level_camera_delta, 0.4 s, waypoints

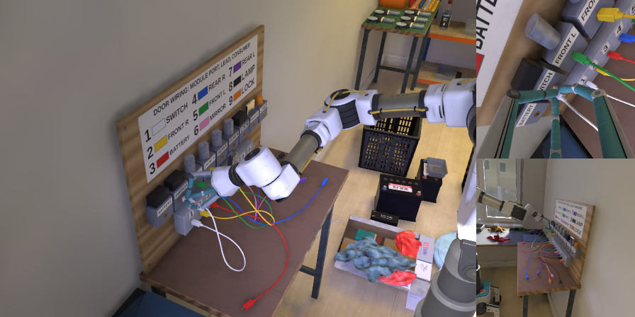R -143 812 957, -68 64 35, 57 77 -29, 3, tips 0 0 196, 10 6 199, -11 6 199. Base. Camera 1025, 0 58 82, 100 0 0

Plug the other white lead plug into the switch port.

R501501502501501501497t500501500i500501500m500500501 B500501500
